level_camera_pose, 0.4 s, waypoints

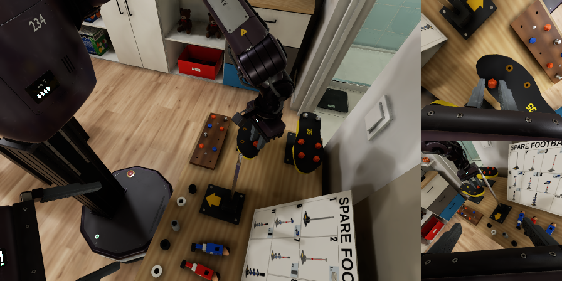R -165 335 85, 68 56 48, 35 33 -88, 110. L 139 513 372, 0 100 0, -43 0 90, 24. Base. Camera 669, 0 81 59, 100 0 0
R459584271568556548535533412110 L535628343500600500457500590024 B500500500

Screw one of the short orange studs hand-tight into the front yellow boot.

R459584271568556548536532412110 L535630343500600500404500529024 B499501500
